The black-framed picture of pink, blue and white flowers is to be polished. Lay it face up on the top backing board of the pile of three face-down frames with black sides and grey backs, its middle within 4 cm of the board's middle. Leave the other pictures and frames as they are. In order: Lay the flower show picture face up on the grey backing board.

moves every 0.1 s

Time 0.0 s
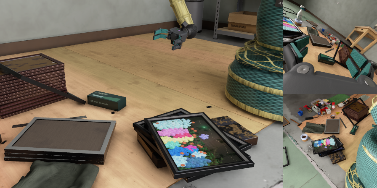C522 R523570607434507425427472562112e517462687

R500502500500500500497
R501505495502499499500
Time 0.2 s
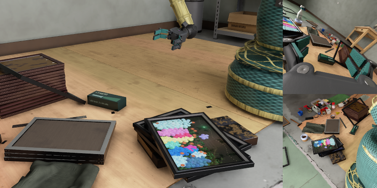C522 R523570607434508425427471562109e517462687

R502510488505497498494
R504516479509494498500
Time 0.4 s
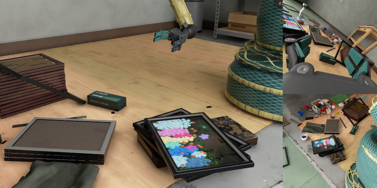C522 R524573604436512424425469558103e517462686

R507520471512492498495
R509523466514491497500
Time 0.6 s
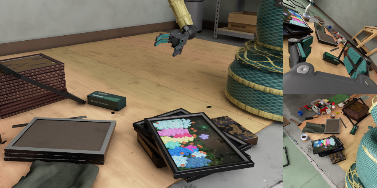C522 R525577597441520422421465550098e515463683

R510524463515490497494
R512524460516490498500
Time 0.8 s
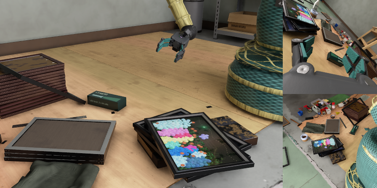C522 R527582588447530421417461540092e513464679

R514523458516490499495
R516523456516490499500e477497445
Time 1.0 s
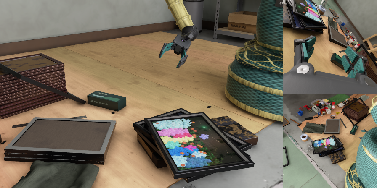C522 R531587579452539421415457530087e509466673

R516522455515490500495e475496431
R517520454514490500500e477494420
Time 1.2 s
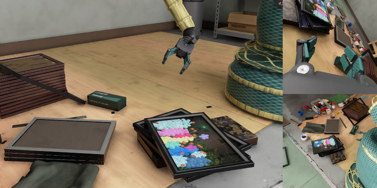C522 R533591571456546423414454521081e504467659

R518518454513491500496e482493415
R519516454512492501500e487493411
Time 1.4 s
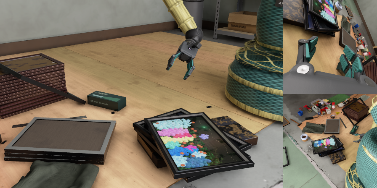C522 R538595559462555425413452509077e500467642

R520514454511493502496e493494411
R521511454510495502500e499494412
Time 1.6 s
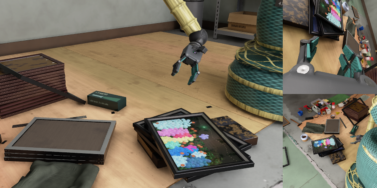C522 R543598548464560428414449501073e498468624

R522510455508496502497e505495413
R523508454507496503500
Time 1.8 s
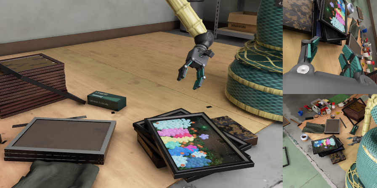C522 R548600538465564431415448495070e499468607

R523506455506497504497
R524504455505498504500
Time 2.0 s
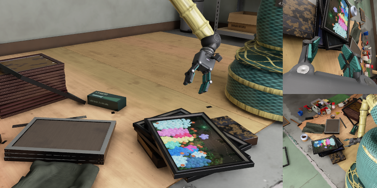C522 R553601528464565433417445491067e501469591

R524503455504499503497e523495427
R525500455503500504500
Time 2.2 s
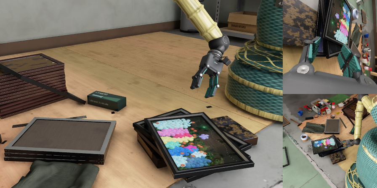C522 R559601518463566435418444489063e505469577

R526498456503501505500
R526498456502502505500
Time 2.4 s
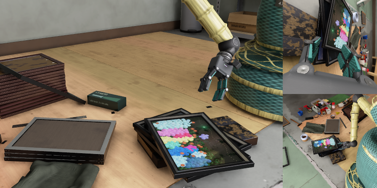C522 R565600508459566437420441489063e511470564

R526498456501502505496e532499442
R526498456501502505500e535499444
